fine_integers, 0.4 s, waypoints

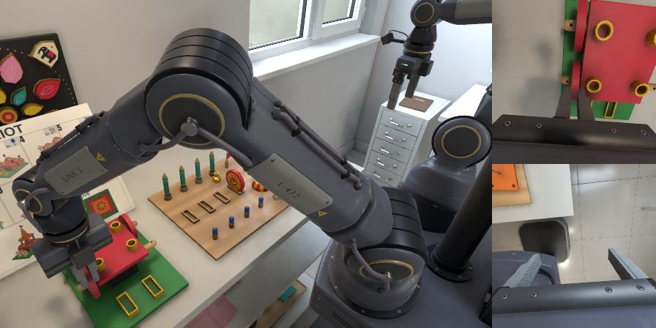R 251 -319 263, 0 0 -100, 0 -100 0, 110. L 438 522 80, 0 0 -100, 1 -100 0, 9. Base. Camera -23 580 600, 57 -59 -57, -71 -71 3
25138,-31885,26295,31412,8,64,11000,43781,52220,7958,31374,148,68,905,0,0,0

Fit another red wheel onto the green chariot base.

25132,-31882,26300,31419,9,63,11000,43737,52229,7961,31369,11,51,2405,-10,2,3
